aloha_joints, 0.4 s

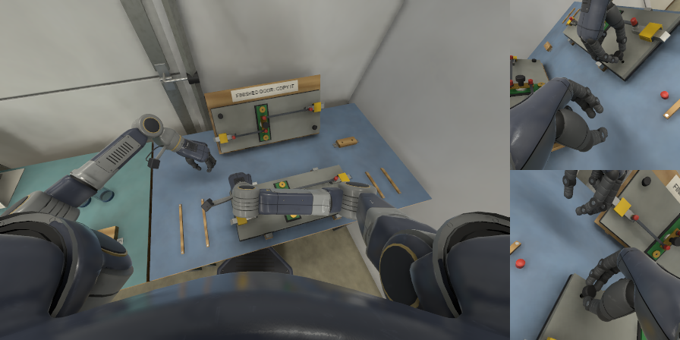R joints 14 40 -98 104 3 -86 76, 353 68 77, 0 1 -100, 97 25 1, 15, tips 15 31 124, 24 60 125, 6 60 126, -10 43 56, -22 42 51. L joints 61 62 -91 84 97 -73 -73, 443 202 108, 0 0 -100, 0 100 0, 22, tips 15 -29 125, 24 -65 125, 7 -65 125, -10 -40 66, -21 -39 59. Torso joints 698. Base. Head 0 60. Camera 100 2 692, 50 0 -87, 0 -100 0
[1.073, 1.076, -1.587, 1.472, 1.688, -1.273, -1.266, 0.23, 0.015, -0.029, 0.125, 0.024, -0.065, 0.125, 0.007, -0.065, 0.125, -0.010, -0.040, 0.066, -0.021, -0.039, 0.059, 0.238, 0.690, -1.710, 1.813, 0.052, -1.505, 1.327, 0.15, 0.015, 0.031, 0.124, 0.024, 0.060, 0.125, 0.006, 0.060, 0.126, -0.010, 0.043, 0.056, -0.022, 0.042, 0.051, 0.698, 0.000, 0.000, 0.000, 0.001, 1.049]

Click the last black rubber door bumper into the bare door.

[1.071, 1.076, -1.587, 1.473, 1.687, -1.272, -1.263, 0.23, 0.015, -0.029, 0.125, 0.025, -0.066, 0.125, 0.007, -0.066, 0.125, -0.010, -0.040, 0.066, -0.022, -0.039, 0.059, 0.255, 0.689, -1.719, 1.816, 0.051, -1.496, 1.323, 0.00, 0.015, 0.040, 0.122, 0.023, 0.056, 0.123, 0.006, 0.055, 0.124, -0.010, 0.043, 0.056, -0.022, 0.042, 0.051, 0.697, 0.000, 0.000, 0.001, 0.002, 1.047]
